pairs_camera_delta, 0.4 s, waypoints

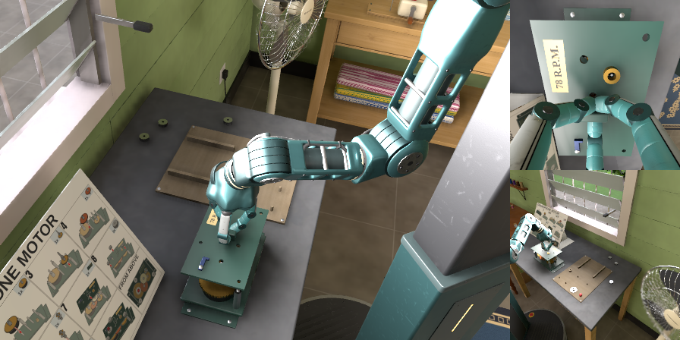R -52 118 977, -10 74 67, 72 52 -46, 6, tips 0 -6 150, 5 3 151, -19 11 152. Base. Camera 892, 9 -71 -70

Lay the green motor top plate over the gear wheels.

position x=-1 y=+7 z=+7 rotation rx=-0.1 ry=+0.0 rz=+0.1 grip=+8 thumb thumb_x=+0 thumb_y=+19 thumb_z=-13 index index_x=-26 index_y=-15 index_z=-22 middle middle_x=+28 middle_y=-16 middle_z=-19 | base forward=+0 left=+0 turn_left=+0.0
